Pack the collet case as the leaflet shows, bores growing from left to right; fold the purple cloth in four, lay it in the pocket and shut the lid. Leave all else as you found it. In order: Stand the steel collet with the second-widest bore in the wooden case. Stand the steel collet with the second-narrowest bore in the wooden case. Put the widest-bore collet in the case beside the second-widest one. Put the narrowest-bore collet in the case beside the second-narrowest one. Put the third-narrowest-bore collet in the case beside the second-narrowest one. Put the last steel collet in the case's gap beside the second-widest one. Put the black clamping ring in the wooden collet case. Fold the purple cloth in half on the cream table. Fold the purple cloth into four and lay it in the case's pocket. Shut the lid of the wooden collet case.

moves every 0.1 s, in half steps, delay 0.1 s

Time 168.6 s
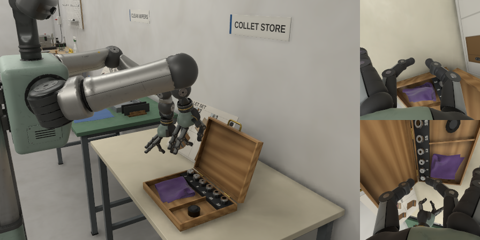C519 R512627559527595519417532455022t500479645i523602629m500519646r477602629e495544475 L479670622501599511600499503022t500521645i523398629m500481646r477397629e418558626

R539418524502500485500 L450496589520530496500e445508551
R561436535 L452496588520530496500e437518553
R578452541e481470546 L452496588522530495500e427526554
R583458543499500498500e477474555 L454496588522530495500e428514545
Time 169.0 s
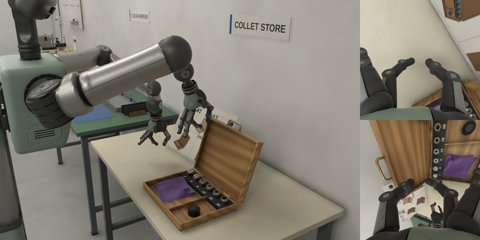C519 R522611565535592519420540456022t500479645i523602629m500519646r477602629e491533478 L469669642509596525598496480022t500521645i523398629m500481646r477397629e405559638

R581456544e481492558 L452494588520530496500e427508542
R573470540501500497500e484506564 L453492584520530496500e423510536
R567486534 L455494579520528496500e426510531
R560504530 L465496561516522497500e442510522
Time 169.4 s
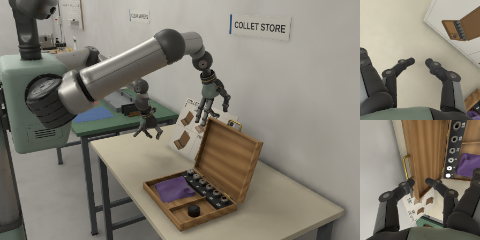C519 R539604575535592519420540456022t500479645i523602629m500519646r477602629e487529490 L460668661519591536590498457022t500521645i523398629m500481646r477397629e387561649

R551520524 L475496541512514498500e456516514
R541524517501500497500 L489496518506508498500
R529522512 L495498504
R514510504
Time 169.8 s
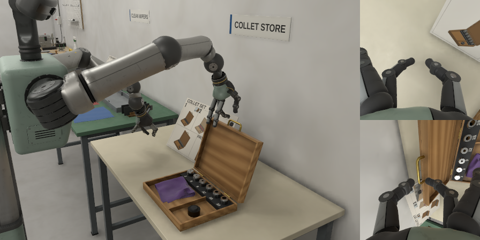C519 R550608580535592519420540456022t500479645i523602629m500519646r477602629e485535502 L456668670524588540586500449022t500521645i523398629m500481646r477397629e376563652

hold
hold
hold
hold
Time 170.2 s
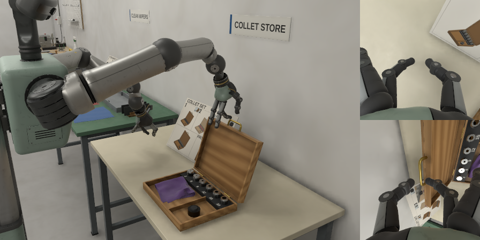C519 R551609581536591519420541456022t500479645i523602629m500519646r477602629e484537504 L456668670524588540586500449022t500521645i523398629m500481646r477397629e376563652

R499500496
R501502496 L503498495
R501502491
R500500492 L502496493
L501496496
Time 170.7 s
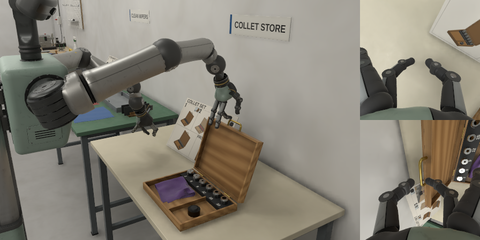C519 R551610581536591519420541456022t500479645i523602629m500519646r477602629e484537504 L456668670524588540586500449022t500521645i523398629m500481646r477397629e376563652

hold
L497498499
R499502496t500501500m500499500
R502512499t500503499i500499501m500496499r500499501
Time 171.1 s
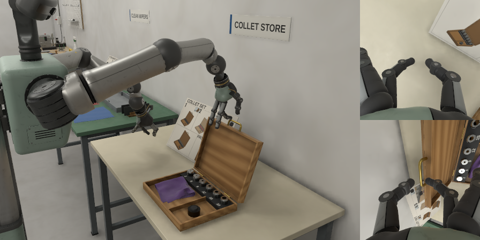C519 R551610580536591519420541456022t500479645i523602629m500519646r477602629e484537504 L456668669524588540586500449022t500521645i523398629m500481646r477397629e376563652

R505524503t500501500i500501500m500499500r500501500
R505528503t500502499i500500501m500497499r500499501
R505526503t500504499i500495504m500494498r500495505
R507522502t500500501i500499500m500501501r500500499
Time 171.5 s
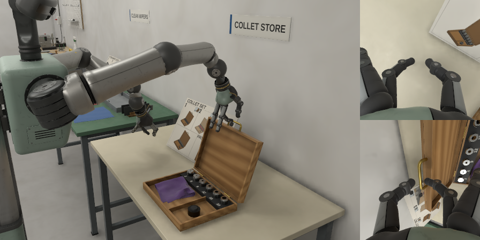C519 R552614582536591519420541456019t500480644i523603629m500517646r477603629e484541506 L456668669524588540586500449022t500521645i523398629m500481646r477397629e376563652

R504518501m500501501r500503498
R501510497t500502501m500499502
R499506496t500504500m500496500
R501504496t500505500m500495500
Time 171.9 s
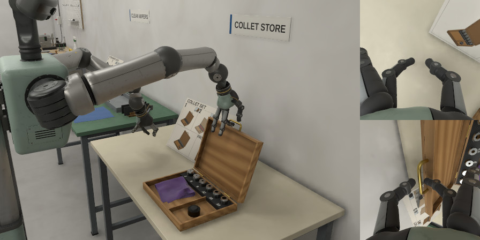C519 R554618583536591519420541456016t500481645i523598634m500516646r477602630e484544508 L456668669524588540586500449022t500521645i523398629m500481646r477397629e376563652

R499504496t500505500m500495500
R499504496t500505500m500495500
R499502496t500505500m500495500
R501502496t500505500m500495500
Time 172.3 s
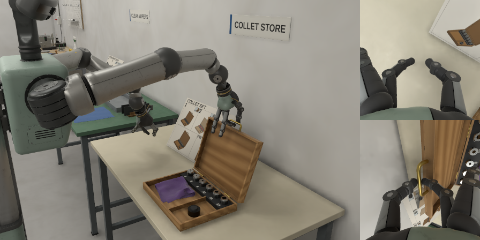C519 R554620583536591519420541456005t500487645i523598634m500510647r477602629e484545508 L456668669524588540586500449022t500521645i523398629m500481646r477397629e376563652

R499502496t500505500m500495500
R489498491t500501499m500498499
R479494486t500503498i500504497m500494497r500498502
R463488476t500505497i500501500m500493496r500494505
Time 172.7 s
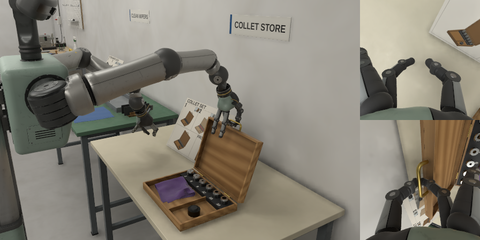C519 R554620583536591519420541456000t500490645i523598634m500506647r477602629e484545508 L456668670524588540586500449022t500521645i523398629m500481646r477397629e376563652

R448484468i500498502
R432484458i500495504r500494505
R421486454i500495504r500494505
R411490448t500504499r500493505
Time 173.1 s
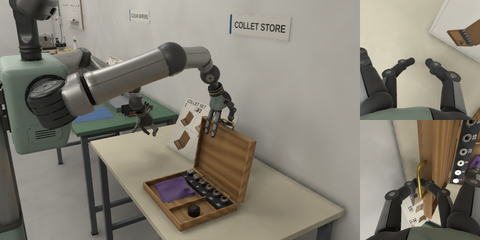C519 R544617577537591520420541456000t500491644i523597634m500503645r477597634e489539495 L456668669524588540586500449022t500521645i523398629m500481646r477397629e376563652

R408498447m500495498
R408506447i500498501
R408514447r500496502
R409520449r500496502
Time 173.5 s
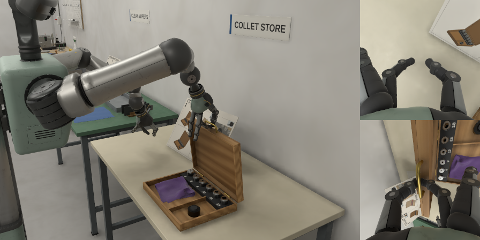C519 R525616566537591520421542456000t500491645i523593637m500505646r477590639e492535480 L456668669524588540586500449022t500521645i523398629m500481646r477397629e376563652

R411528450i500497502r500496502
R411536450t500503499i500496503m500496499r500498501
R416542451i500497502r500502499e500494494
R422548453i500501499r500503498e497486503
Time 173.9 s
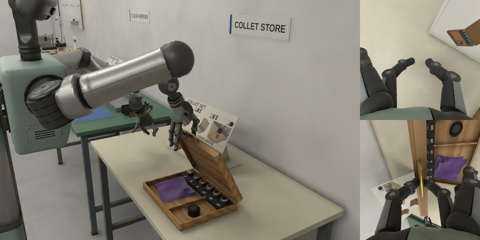C519 R506623556537590520421543456000t500491645i523590639m500505646r477585641e493536473 L456668669524588540586500449022t500521645i523398629m500481646r477397629e376563652

R425554454m500495498r500504498e501504510
R427564456i500501499e505526517
R433568460500502500500r500502499
R440570462t500504498i500499501m500492496r500499500
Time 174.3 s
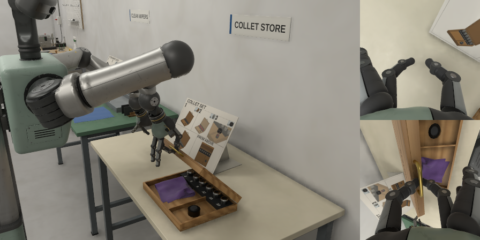C519 R489635547538590520421543456000t500492645i523590639m500506647r477590639e493537475 L456668669524588540586500449022t500521645i523398629m500481646r477397629e376563652

R445572465i500497502r500497502
R451574469r500496502
R456574472m500493497
R461574475i500498501r500497501
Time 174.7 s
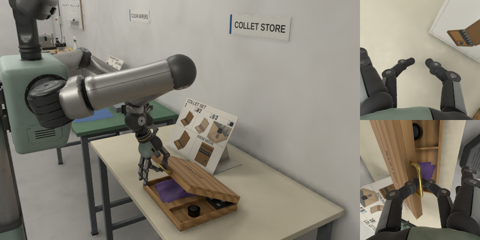C519 R478652541538590521421543457000t500491645i523588640m500505646r477587640e495547483 L456668670524588540586500449022t500521645i523398629m500481646r477397629e376563652

R468570479
R473566481
R478562484501500497500i500498501m500494497r500500501
R483554486
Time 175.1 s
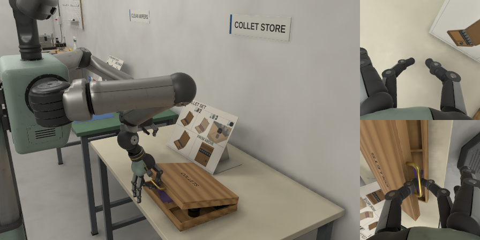C519 R472668537538590521421543457000t500489645i523586641m500505647r477584641e495562489 L456668670524588540586500449022t500521645i523398629m500481646r477397629e376563652

R488544489
R491534492
R491526492
R494518494e504522486
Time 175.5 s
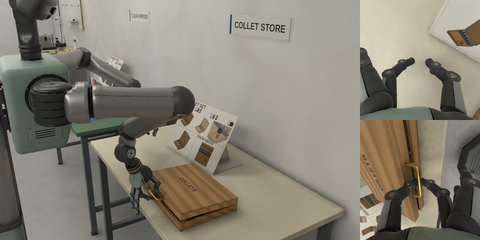C519 R470679536539590521421544457000t500489645i523585642m500505647r477585642e494571490 L456668670524588540586500449022t500521645i523398629m500481646r477397629e376563652

R494512494e505522482
R494510494e502518487
R494508495
R496506495
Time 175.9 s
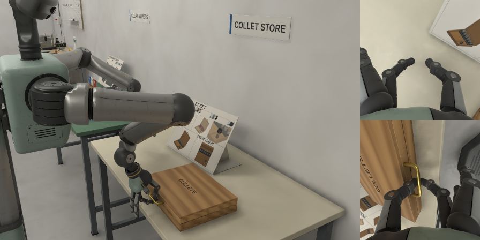C519 R469683536539590521421544457000t500488646i523585642m500505647r477585642e494576488 L456668669524588540586500449022t500521645i523398629m500481646r477397629e376563652

R496508495t500509497m500496498r500500499
R494510495e503514489
R494508495t500508497m500495498e502518485
hold
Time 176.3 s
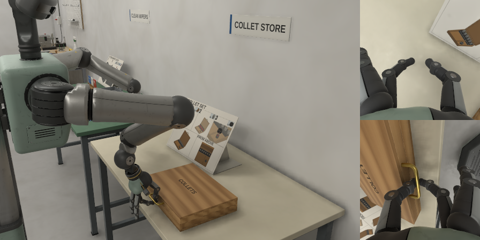C519 R469685536539590521421544457000t500488646i523585642m500503645r477584642e494578487 L456668669524588540586500449022t500521645i523398629m500481646r477397629e376563652

hold
R496500495m500496498r500500501
R494500494t500507497i500502499m500499498r500502499
R494498494t500500498i500509494m500507500r500509495
R493496492t500494499i500514490m500515502r500513491
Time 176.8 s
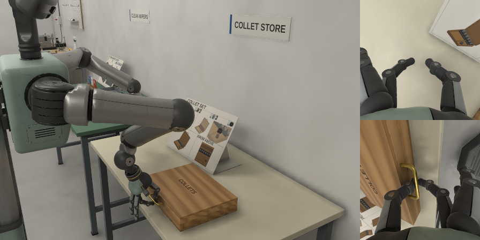C519 R469685536539590521421544457000t500487646i523585642m500502645r477585641e494579486 L456668669524588540586500449022t500521645i523398629m500481646r477397629e376562652

R491494492t500494499i500515489m500516502r500513491
R494490494t500495498r500510492
R496488495
R496486495i500502498
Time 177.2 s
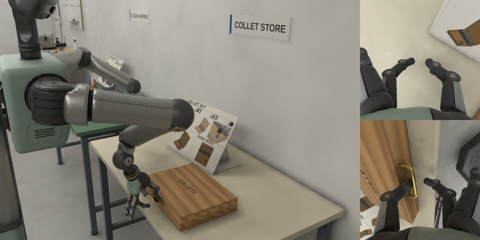C519 R468685535539590521421544457021t500478646i523600631m500517647r477601631e494579487 L456668669524588540586500449022t500521645i523398629m500481646r477397629e376562652

R494484495r500503497
R491474492t500503499r500503497
R491460486
R502440474t500502500
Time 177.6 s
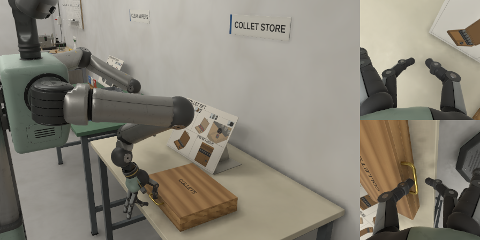C519 R466681534539590521421544457024t500477644i523602629m500519647r477600631e494577488 L456668669524588540586500449022t500521645i523398629m500481646r477397629e376562652

R515426460500500500500e514422471
R522422449e513404456
R524426449t500500501e510414438
R519442459e507446435
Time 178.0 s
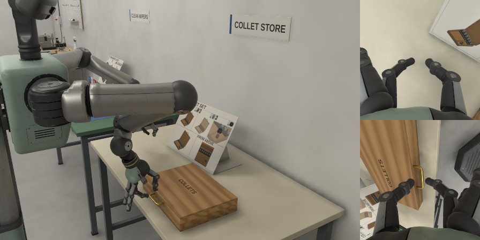C519 R469666526539590521421544457022t500479644i523602629m500519647r477600631e496562482 L456668669524588540586500449022t500521645i523398629m500481646r477397629e376563652

R513462473e503468449
R506482486
R501494496
hold
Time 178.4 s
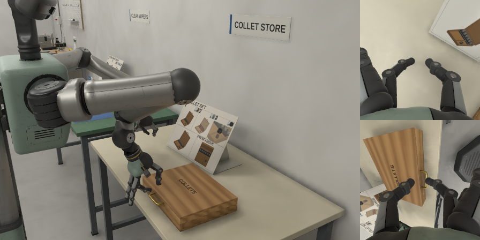C519 R472657520539590521421544457022t500479645i523602629m500519647r477600631e497553472 L456668669524588540586500449022t500521645i523398629m500481646r477397629e376563652

hold
hold
hold
R497498499
hold
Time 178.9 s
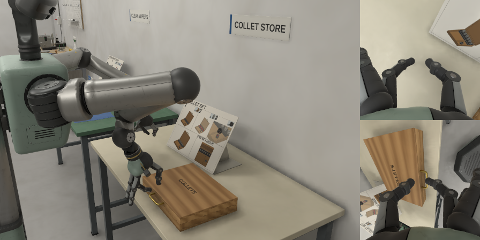C519 R472657520539590521421544457022t500479645i523602629m500519647r477600631e497553472 L456668669524588540586500449022t500521645i523398629m500481646r477397629e376563652

hold
hold
hold
hold
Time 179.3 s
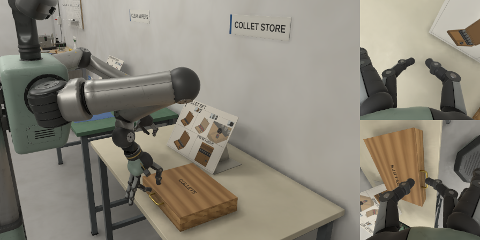C519 R472657520539590521421544457022t500479645i523602629m500519647r477600631e497553473 L456668669524588540586500449022t500521645i523398629m500481646r477397629e376563652

hold
hold
hold
hold
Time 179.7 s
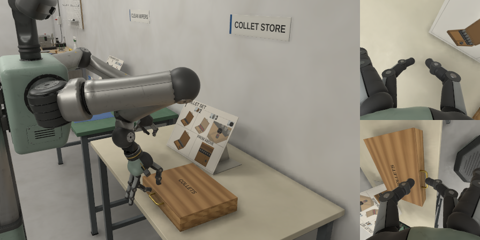C519 R472657520539590521421544457022t500479645i523602629m500519647r477600631e497553473 L456668669524588540586500449022t500521645i523398629m500481646r477397629e376563652

done
